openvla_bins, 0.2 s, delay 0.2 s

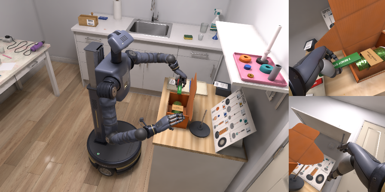R 189 154 1153, 88 14 45, 38 -77 -52, 96, tips 15 -12 123, 21 106 124, 4 106 125, -13 107 122, -28 104 102. L 278 -76 1535, -10 91 39, -98 -16 10, 14, tips 15 -27 124, 15 -66 125, 6 -45 63, -10 -43 56, -22 -42 51. Base. Camera 1079, 6 -77 -64

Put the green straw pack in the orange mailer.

128 128 128 128 128 128 255 128 128 128 128 128 128 128 128 128 128 128 128 128 128 128 123 155 100 127 128 128 0 128 131 130 128 126 129 128 128 129 128 129 129 128 129 129 128 128 128
